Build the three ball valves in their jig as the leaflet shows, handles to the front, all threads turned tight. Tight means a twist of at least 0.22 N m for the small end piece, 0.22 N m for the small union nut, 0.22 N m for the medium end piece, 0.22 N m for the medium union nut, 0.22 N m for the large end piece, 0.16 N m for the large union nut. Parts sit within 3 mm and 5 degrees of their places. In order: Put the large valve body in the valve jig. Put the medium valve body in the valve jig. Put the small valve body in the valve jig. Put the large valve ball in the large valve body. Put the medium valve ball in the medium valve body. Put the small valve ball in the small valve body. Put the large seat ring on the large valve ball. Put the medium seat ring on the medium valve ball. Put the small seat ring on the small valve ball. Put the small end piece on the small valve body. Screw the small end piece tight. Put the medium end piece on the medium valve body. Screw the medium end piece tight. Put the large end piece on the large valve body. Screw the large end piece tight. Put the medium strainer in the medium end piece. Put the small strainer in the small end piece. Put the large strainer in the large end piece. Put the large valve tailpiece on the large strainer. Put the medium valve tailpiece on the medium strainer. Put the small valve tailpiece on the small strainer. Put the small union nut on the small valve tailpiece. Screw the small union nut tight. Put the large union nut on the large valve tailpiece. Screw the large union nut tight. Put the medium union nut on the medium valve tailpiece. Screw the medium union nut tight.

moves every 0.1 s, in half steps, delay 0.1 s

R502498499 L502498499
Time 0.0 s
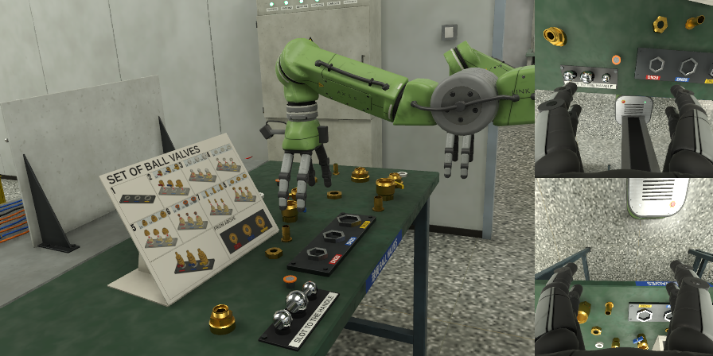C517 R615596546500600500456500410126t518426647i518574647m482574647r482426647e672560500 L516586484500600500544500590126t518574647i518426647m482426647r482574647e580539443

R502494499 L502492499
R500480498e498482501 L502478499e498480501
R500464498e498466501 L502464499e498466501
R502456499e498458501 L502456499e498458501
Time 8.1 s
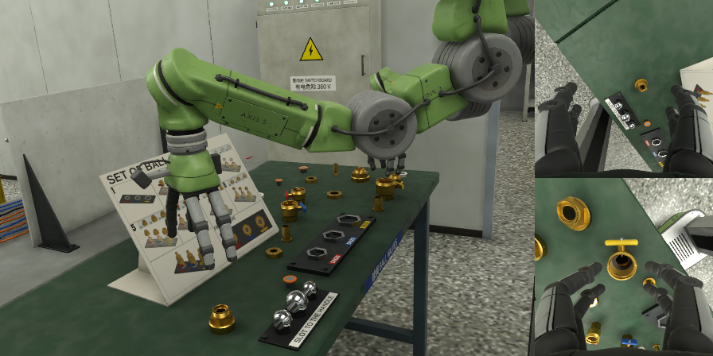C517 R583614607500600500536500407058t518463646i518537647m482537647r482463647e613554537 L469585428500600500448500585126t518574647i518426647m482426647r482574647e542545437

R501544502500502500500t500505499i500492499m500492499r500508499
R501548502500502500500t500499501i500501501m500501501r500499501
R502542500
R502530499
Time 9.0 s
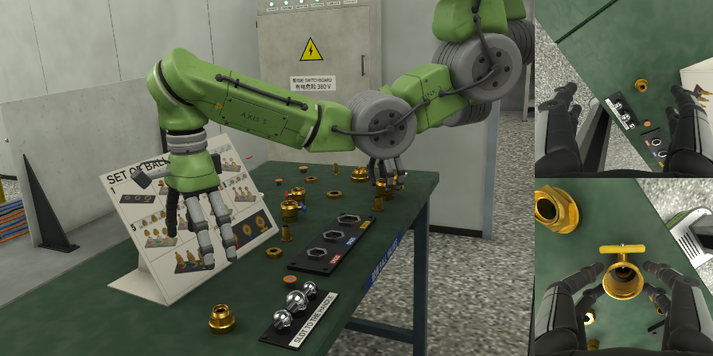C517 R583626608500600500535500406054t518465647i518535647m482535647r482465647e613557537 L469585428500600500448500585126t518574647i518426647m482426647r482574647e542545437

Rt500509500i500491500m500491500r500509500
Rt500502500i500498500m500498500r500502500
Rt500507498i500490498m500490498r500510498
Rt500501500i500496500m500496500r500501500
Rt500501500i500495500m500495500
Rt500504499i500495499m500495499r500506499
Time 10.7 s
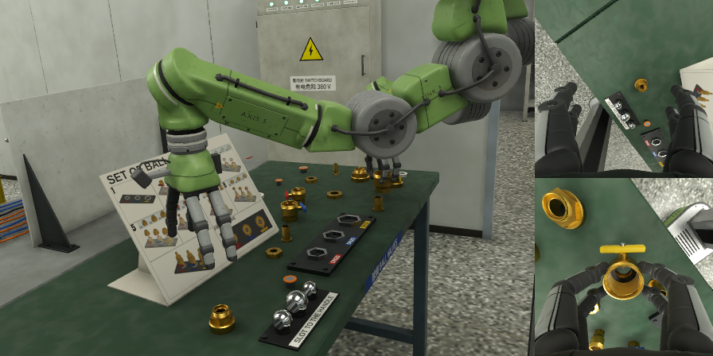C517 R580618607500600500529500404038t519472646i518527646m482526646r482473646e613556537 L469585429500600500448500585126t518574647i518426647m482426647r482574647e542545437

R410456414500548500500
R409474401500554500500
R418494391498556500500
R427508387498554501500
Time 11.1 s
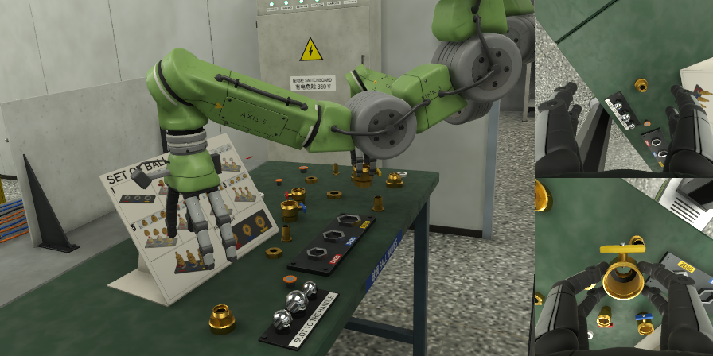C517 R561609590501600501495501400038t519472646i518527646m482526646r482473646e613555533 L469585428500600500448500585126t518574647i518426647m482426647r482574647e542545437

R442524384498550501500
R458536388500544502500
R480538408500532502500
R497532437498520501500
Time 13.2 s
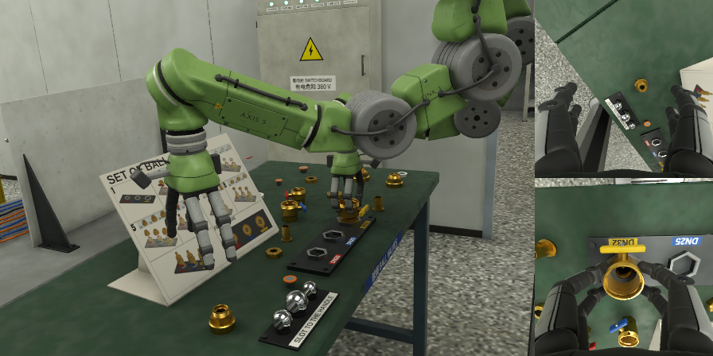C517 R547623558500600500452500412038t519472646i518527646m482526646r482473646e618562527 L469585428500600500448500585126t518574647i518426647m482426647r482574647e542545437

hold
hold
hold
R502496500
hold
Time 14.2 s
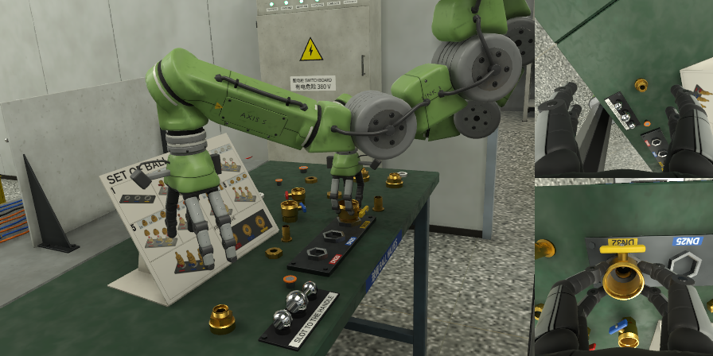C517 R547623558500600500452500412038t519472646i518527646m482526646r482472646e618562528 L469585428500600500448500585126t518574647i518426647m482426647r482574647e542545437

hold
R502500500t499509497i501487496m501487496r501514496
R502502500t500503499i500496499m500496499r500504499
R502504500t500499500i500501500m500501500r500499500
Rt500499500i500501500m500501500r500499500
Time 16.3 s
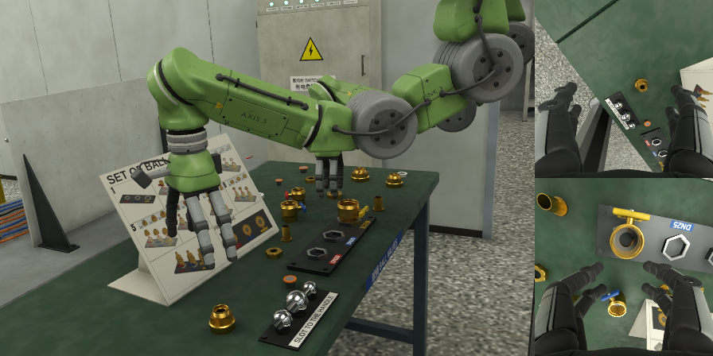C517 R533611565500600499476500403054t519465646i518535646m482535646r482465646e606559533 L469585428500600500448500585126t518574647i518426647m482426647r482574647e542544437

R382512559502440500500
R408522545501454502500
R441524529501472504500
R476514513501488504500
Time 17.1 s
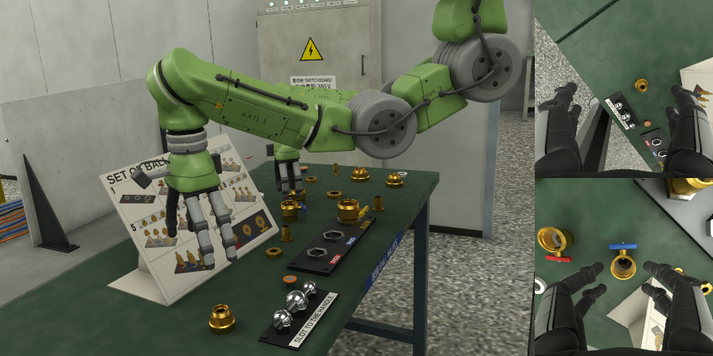C517 R509615577500600500516500401054t519465646i518535646m482535646r482465646e579551545 L469585428500600500448500585126t518574647i518426647m482426647r482574647e543544437

R500500500
R500510500t500504500i500496500m500496500r500505500
R502526500
R502538500t500504500i500496500
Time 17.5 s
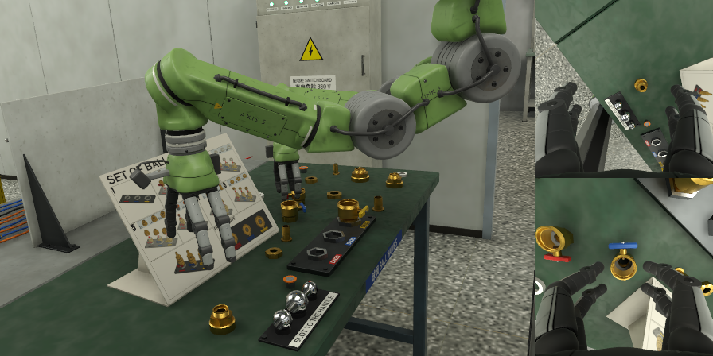C517 R508617577500600500516500401052t519466646i518534646m482534646r482466646e579551545 L469585428500600500448500585126t518574647i518426647m482426647r482574647e542544437

R504548501i500496500m500496500r500504500
R502544500t500507499i500489498m500489498r500510498
R502534500t500502500i500497500m500497500r500503500
R502518500t500507499i500491498m500491498r500509498
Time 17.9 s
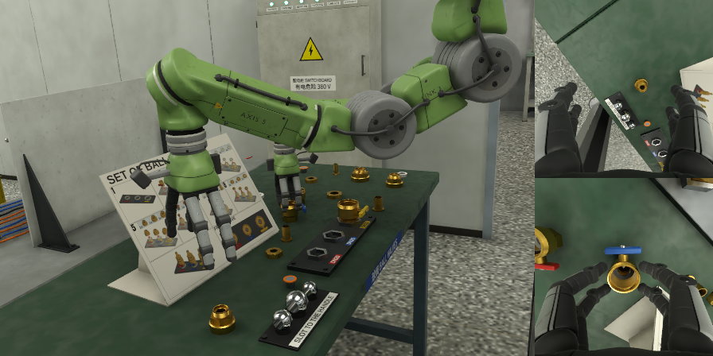C517 R508626577500600500516500401039t519472646i518527645m482526645r482474646e578553546 L469585428500600500448500585126t518574647i518426647m482426647r482574647e543544437

Rt500497501i500505501m500505501r500495501
R502500499i500505501m500505501
Ri500507502m500507502r500493502
Rt499500500i500502501m500501501r500499501
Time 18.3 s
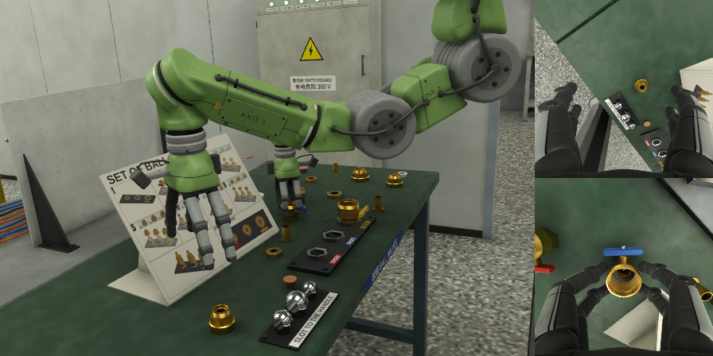C517 R508628577500600500516500401043t519471646i518529646m482528646r482472646e578553546 L469585428500600500448500585126t518574647i518426647m482426647r482574647e543544437

Rt500507500i500493500m500493500r500507500
R502500500500498500500t500509500i500491500
Rt500504499i500493498m500493498r500507498
R504498501500500500500t500508497i500487496m500488496r500513496
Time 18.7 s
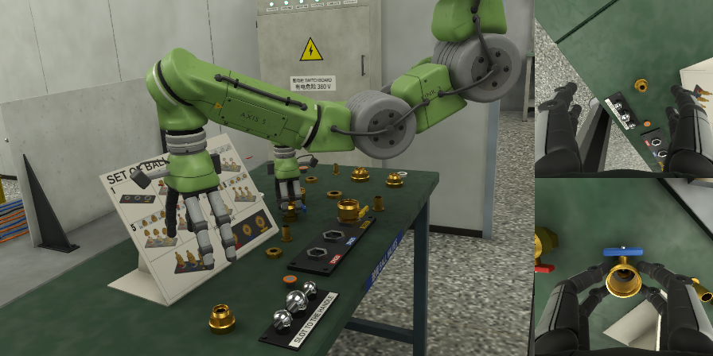C517 R508628577500600500517500401034t519475647i518525647m482524647r482476647e578553546 L469585428500600500448500585126t518574647i518426647m482426647r482574647e542544437

Rt500509497i500486495m500488496r500513496
R502498500i500488496
Rr500511497
R502496500
hold
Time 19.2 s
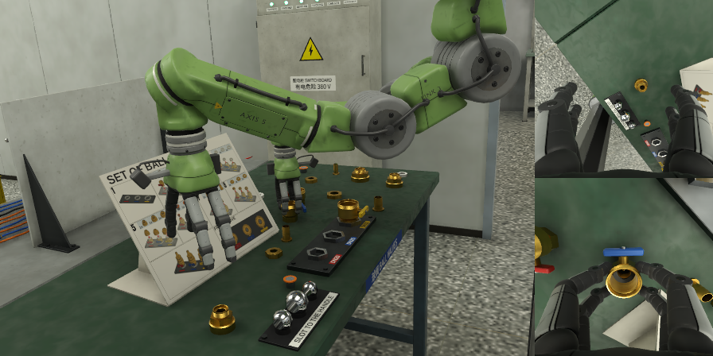C517 R508628577500600500517500401031t519477646i518524646m482522645r482478646e578553546 L469585428500600500448500585126t518574647i518426647m482426647r482574647e543544437

R502494500
R502488500
R502478499
R506460491500506500500
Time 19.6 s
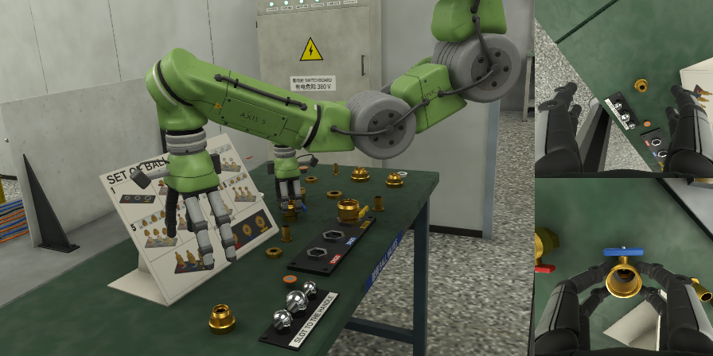C517 R508627577500600500517500401031t519477646i518524646m482522645r482478646e578553546 L469585428500600500448500585126t518574647i518426647m482426647r482574647e543544437

R514438479500514500500i500487496m500489497r500512496
R531428452500526500500t500510496i500485495m500487496r500514495
R552432418500538500500t500511496i500483494m500485495r500516494
R566452393500548500500t499512496i500482494m500484495r500517494
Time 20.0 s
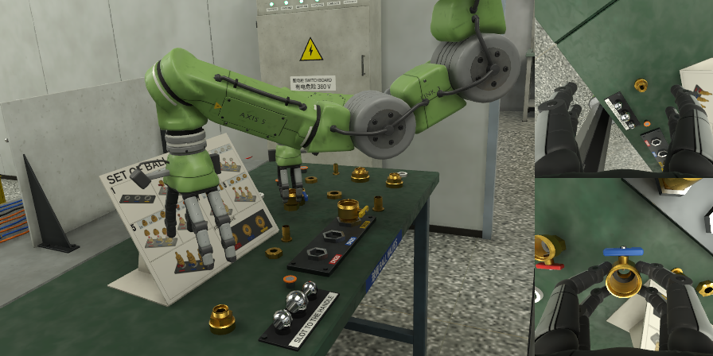C517 R511616572500600500507500400031t519477646i518524646m482522645r482478646e583554542 L469585429500600500448500585126t518574647i518426647m482426647r482574647e543544437

R573476382498552500500
R573504382499552498500
R570528388499548498500
R558542409498538500500
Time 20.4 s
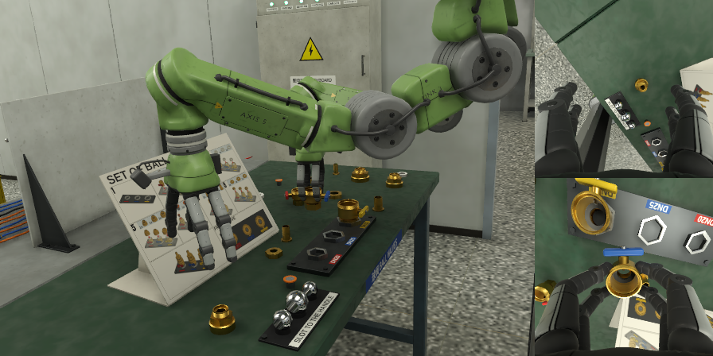C517 R525611549499600501471501404030t518477646i518524646m482522645r482479645e600559532 L469585428500600500448500585126t518574647i518426647m482426647r482574647e542544437

R543546437498526500500
R525532465498514500500
R512514486
hold
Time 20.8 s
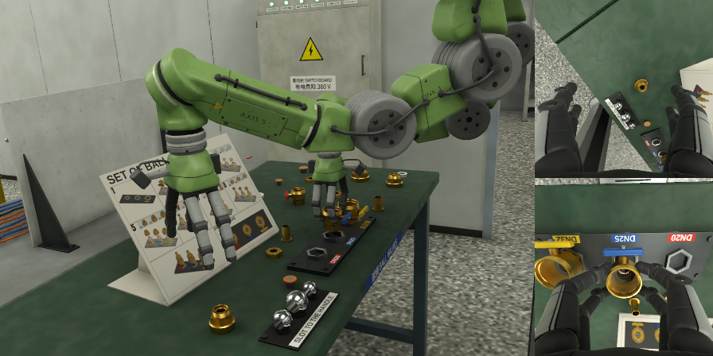C517 R534619534500600501453501412030t518477646i518524646m482522645r482479645e611563528 L469585428500600500448500585126t518574647i518426647m482426647r482574647e542544437

R502498499498500500500
hold
hold
R504500499498496500500
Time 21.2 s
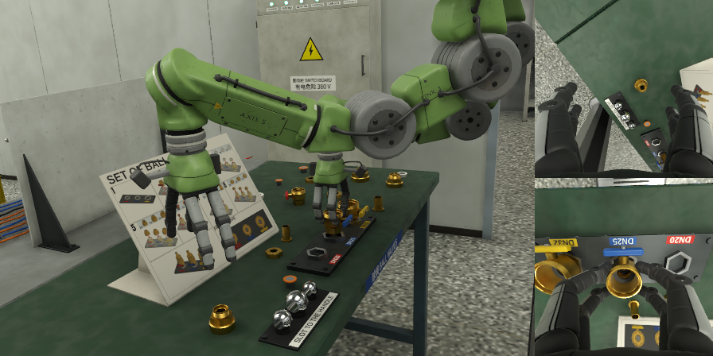C517 R534620534500600500452500412030t518477646i518524646m482522645r482479645e611563528 L469585428500600500448500585126t518574647i518426647m482426647r482574647e542544437

R507502498
R507502498500496500500
R504504499500496500500
R502506500
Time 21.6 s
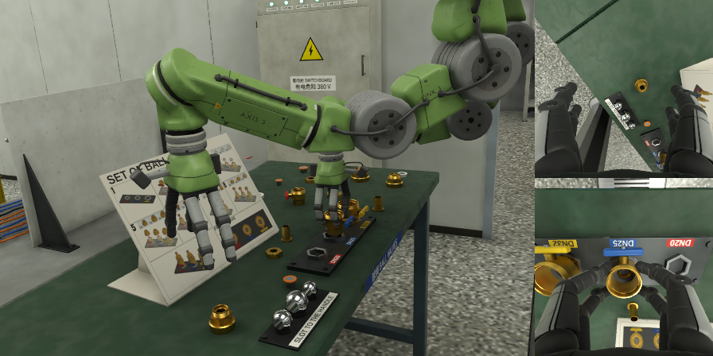C517 R534621533500600499454499411030t518477646i518524646m482522645r482479645e611563528 L469585428500600500448500585126t518574647i518426647m482426647r482574647e542544437

R502508500
R502508499
R504508499
R504510501
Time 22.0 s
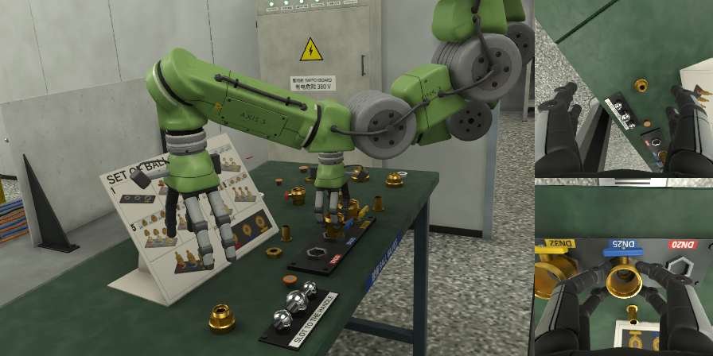C517 R534623533500600499455499411030t518477646i518523646m482522645r482479645e611563528 L469585428500600500448500585126t518574647i518426647m482426647r482574647e542544437

R506514501
R506518500
R506518500
R502498500500500500500
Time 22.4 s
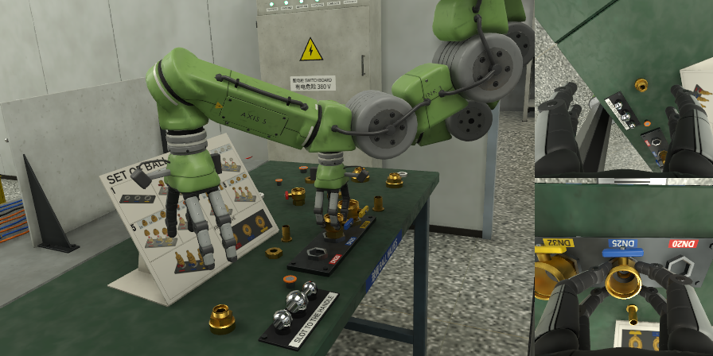C517 R534623533499600499455499411030t518477646i518523645m482521645r482478646e611563528 L469585428500600500448500585126t518574647i518426647m482426647r482574647e542544437

R504496501
hold
hold
hold
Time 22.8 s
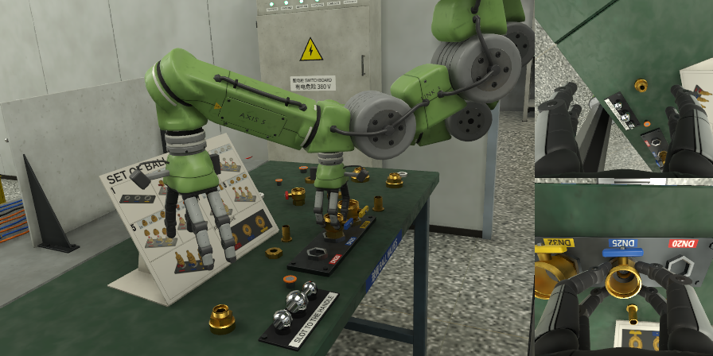C517 R534623533500600499455499411030t518477646i518523645m482521645r482478646e611563528 L469585428500600500448500585126t518574647i518426647m482426647r482574647e542545437

hold
R504498499500500498500
R504496499
R504494499502500499500
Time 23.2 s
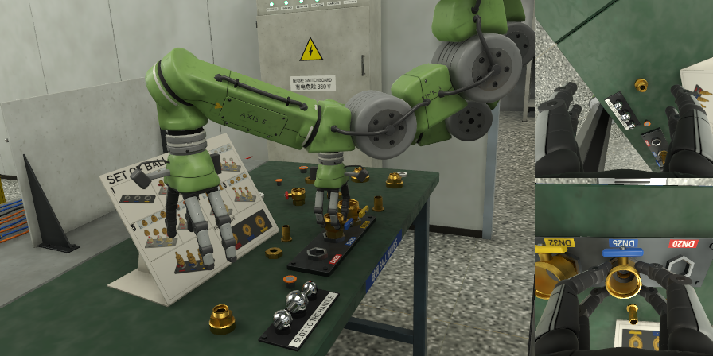C517 R534623533500600499455499411030t518477646i518523645m482521645r482478646e611563528 L469585428500600500448500585126t518574647i518426647m482426647r482574647e542544437

R502494500502502500500i500482494m500483494
R500496502500506500500
R501500502
R502504500
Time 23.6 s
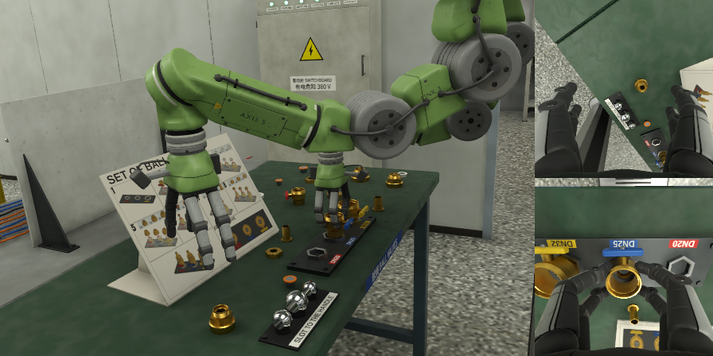C517 R534622533501600500453501411030t518477646i518523645m482521645r482478646e611563528 L469585428500600500448500585126t518574647i518426647m482426647r482574647e542544437

R502506500
R502508500
R504512501
R506514501
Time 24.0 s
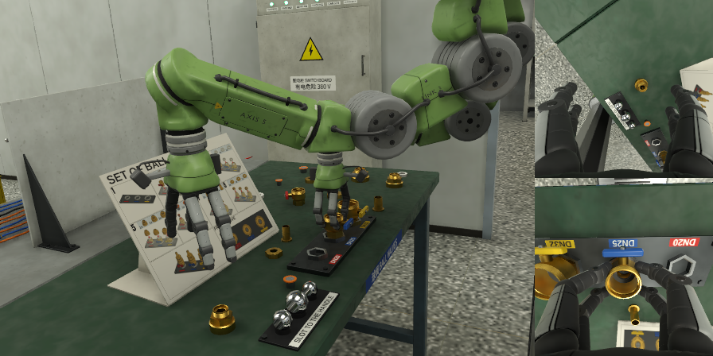C517 R534623533501600500453500412030t518477646i518523645m482521645r482478646e610563528 L469585428500600500448500585126t518574647i518426647m482426647r482574647e542544437

R506518500
R506520500
R504510499
hold
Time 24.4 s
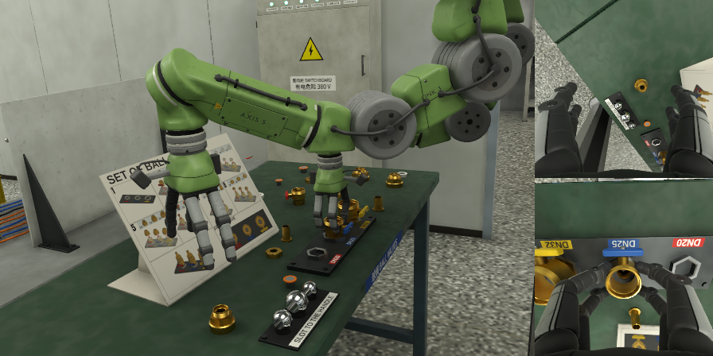C517 R534626534501600500453500412030t518477646i518523645m482521645r482478645e610564528 L469585428500600500448500585126t518574647i518426647m482426647r482574647e542545437

hold
R506504500500500500500
hold
R502498500
hold
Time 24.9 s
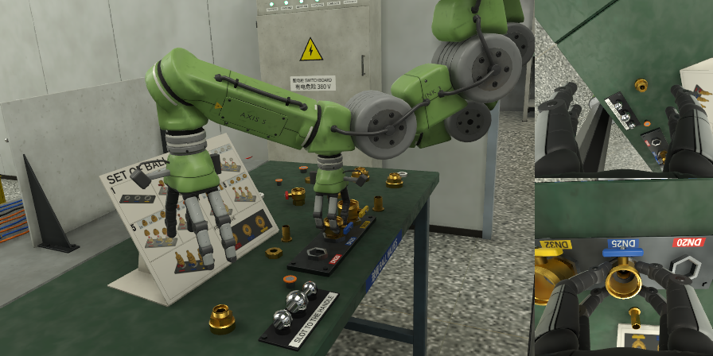C517 R534625534500600501453501412030t518477646i518523645m482521645r482478645e611564528 L469585428500600500448500585126t518574647i518426647m482426647r482574647e542544437

hold
hold
R502498500
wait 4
R504500501t500506499i500491498m500492498r500508498
R506504500t500501500i500499500m500499500r500501500
R506506500t500499500i500501500m500501500r500499500
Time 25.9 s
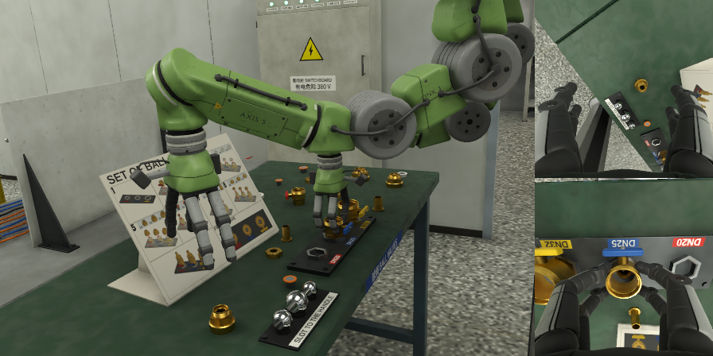C517 R534625534501600500453501412031t519476646i518523646m482522645r482478646e610564528 L469585428500600500448500585126t518574647i518426647m482426647r482574647e542544437

Rt500498500i500501500m500501500r500499500
Rt500498500i500502500m500502500r500498500
Rt500497500i500502500m500502500r500498500
Rt500497500i500504500m500503500r500497500
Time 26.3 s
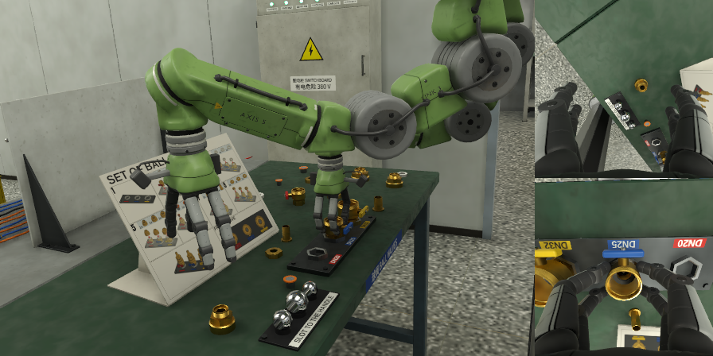C517 R534626534501600500453501412035t519474646i518525646m482524646r482475646e611564528 L469585428500600500448500585126t518574647i518426647m482426647r482574647e542544437

Ri500502500
hold
Ri500501500m500502500r500498500
R502498500t500499500m500502500r500498500
Ri500502500m500503500r500498500
R502490500m500502501
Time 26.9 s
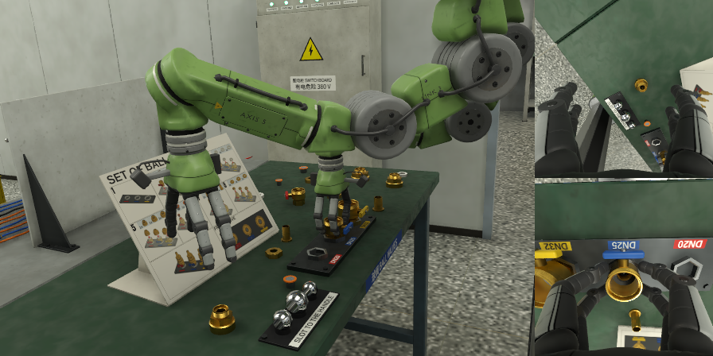C517 R534626533501600500453501412041t519471646i518528646m482528646r482472646e611564528 L469585428500600500448500585126t518574647i518426647m482426647r482574647e542544437

R502476500r500499501
R502460500
R502446500t500499500
R499446512500488500500
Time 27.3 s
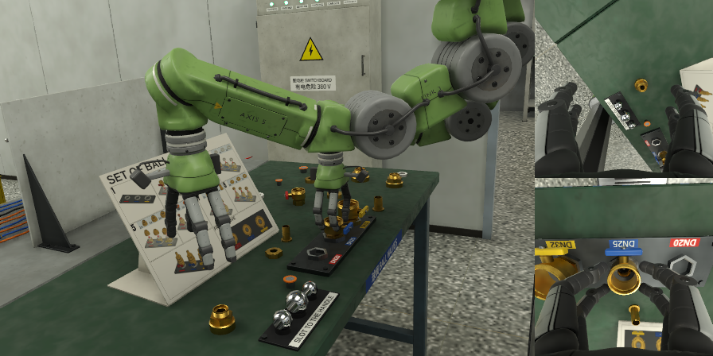C517 R534622533501600500453501412043t519471646i518530646m482530647r482470647e611563528 L469585428500600500448500585126t518574647i518426647m482426647r482574647e542544437

R494456532500464500500i500501501
R489468553500440500500
R487480569500420500500
R485490575500408500500
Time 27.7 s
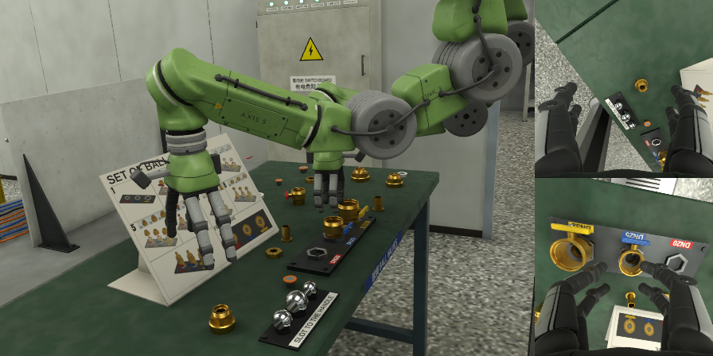C517 R533612540500600500475500403045t519470646i518531647m482530647r482470647e608560529 L469585428500600500448500585126t518574647i518426647m482426647r482574647e542544437

R486494573500402500500
R485496568502400500500
R485498566502400500500
R488500565502402500500
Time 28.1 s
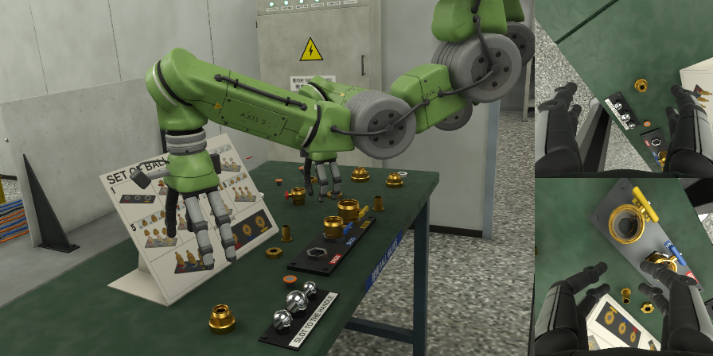C517 R529611555500600500543500410045t519470646i518531647m482530647r482470647e603557532 L469585428500600500448500585126t518574647i518426647m482426647r482574647e542544437

R489500561502402500500
R489502561501400502500
R487504561500400502500
R487504561500402500500
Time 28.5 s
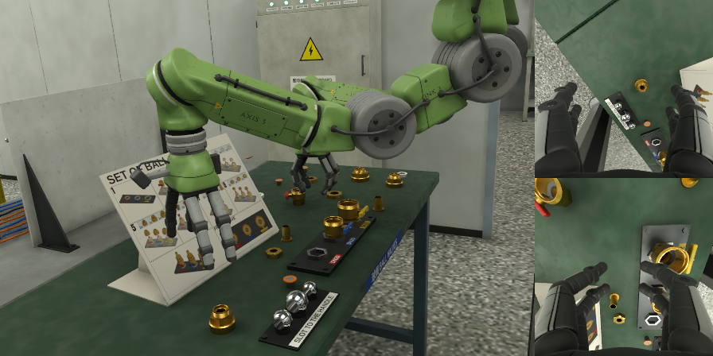C517 R526611568500600500592500461045t519470646i518531647m482530647r482470647e597554537 L469585428500600500448500585126t518574647i518426647m482426647r482574647e542544437

R489504561502402500500
R489504561501402502500
R488504563500402502500
R488506565500400500500
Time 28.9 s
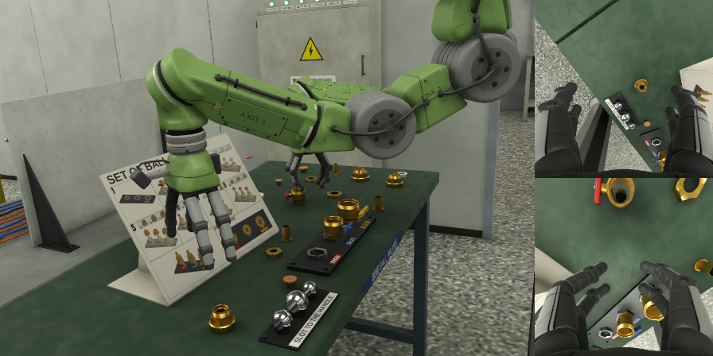C517 R523612581499600500595501531045t519470646i518531647m482530647r482470647e591550543 L469585428500600500448500585126t518574647i518426647m482426647r482574647e542544437

R485508566500400500500
R484508570501402502500
R483510574501406502500
R486510571501418502500
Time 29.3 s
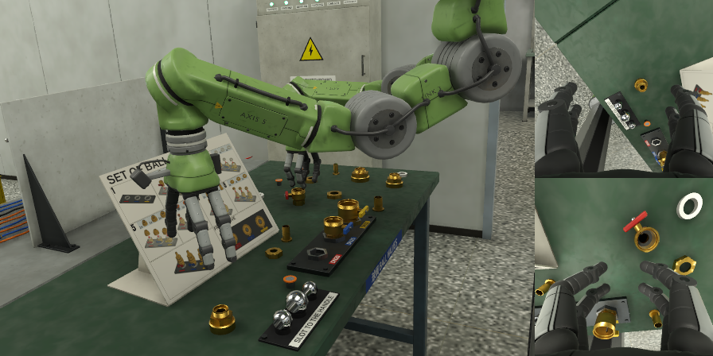C517 R520614596500600499551501586045t519470646i518531647m482530647r482470647e583545552 L469585428500600500448500585126t518574647i518426647m482426647r482574647e542544437

R489508561500436502500
R494506540500460500500
R498500518502482500500
R502498500
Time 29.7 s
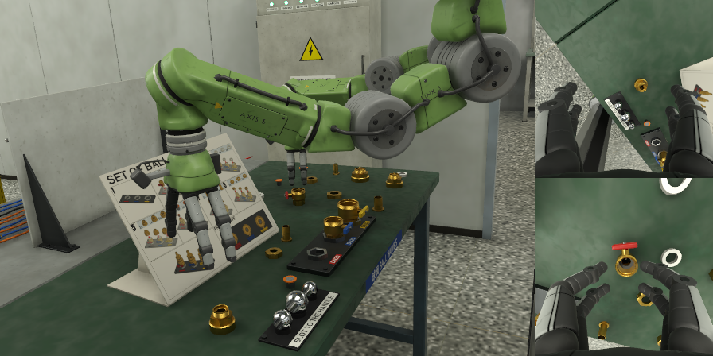C517 R517617609500600499506501600045t519470646i518531647m482530647r482470647e576540561 L469585429500600500448500585126t518574647i518426647m482426647r482574647e543544437

hold
hold
hold
hold
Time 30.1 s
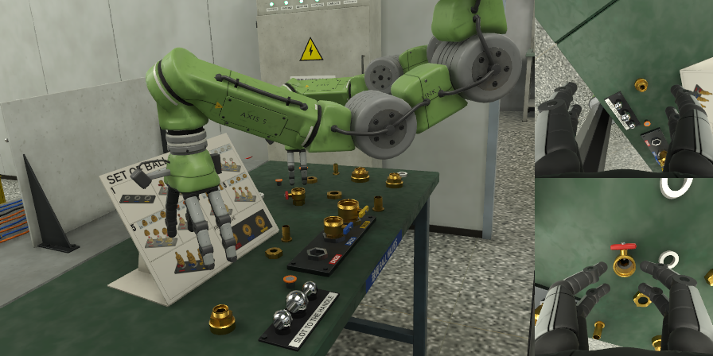C517 R517616609500600499503501600045t519470646i518531647m482530647r482470647e576540561 L469585428500600500448500585126t518574647i518426647m482426647r482574647e543544437

R500502500 L502498500
hold
hold
hold
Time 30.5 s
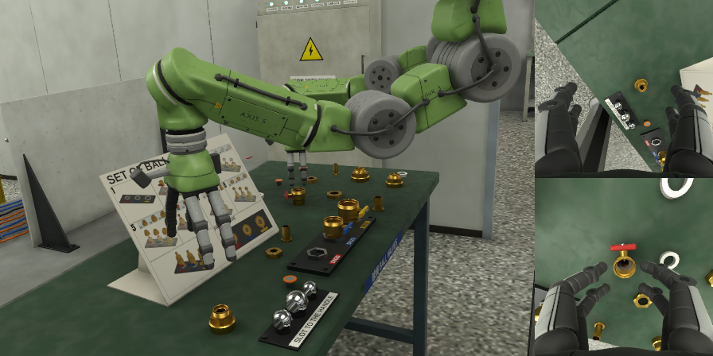C517 R517617609500600499504501600045t519470646i518531647m482530647r482470647e576540561 L469585429500600500448500585126t518574647i518426647m482426647r482574647e543544437

R502512499500498500500t500501500i500499499r500501499
R500528500502496500500t500504499i500493498m500494498r500507498
R500542500502496500500t500502500i500497500m500498500r500503500
R502546500500496500500t500502500i500497500m500497500r500503500
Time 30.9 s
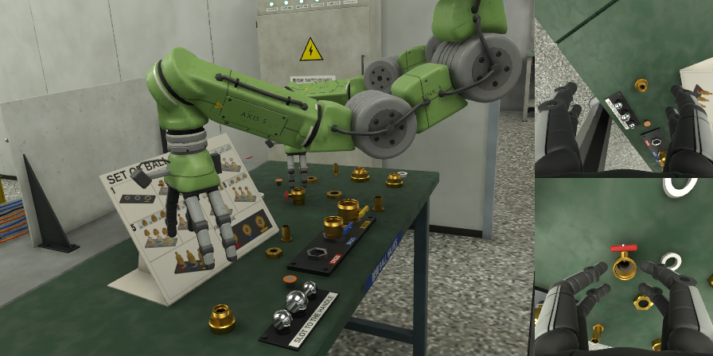C517 R517620609500600500502500600042t519471646i518529646m482529646r482472646e576541562 L469585428500600500448500585126t518574647i518426647m482426647r482574647e543544437

R502538500t500507499i500490498m500490498r500509498
R502526500t500500501i500499500m500499500r500501500
R502512499t500505499i500492498m500492498r500507498
Rt500498501i500505502m500504502r500495502
